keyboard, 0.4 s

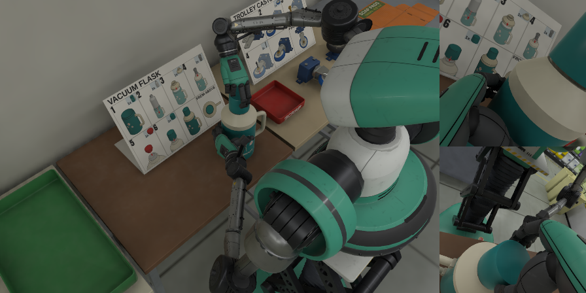R 49 860 887, 0 100 -1, 35 -1 -94, 61, tips 16 10 124, 23 86 125, 6 86 125, -10 43 56, -22 42 51. L 41 1009 864, 44 36 82, 88 1 -48, 96, tips 15 12 123, 21 -111 121, 4 -109 124, -12 -106 122, -28 -104 103. Base. Camera 1130, -1 78 62, 100 2 0

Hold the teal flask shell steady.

R> d2 e47 x15 L> x4
